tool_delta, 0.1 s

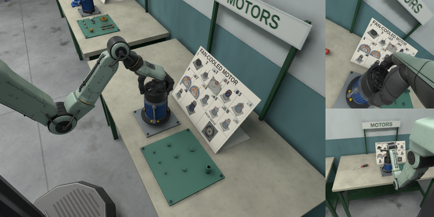R -39 649 736, 0 100 1, 98 0 18, 92, tips 20 3 149, 31 114 150, 8 114 150, -13 52 67. Base. Camera 835, 0 72 69, 100 0 0

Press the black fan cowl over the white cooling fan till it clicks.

R500500507500500500485t503543495i499479501m499478498r500500500 B500500500
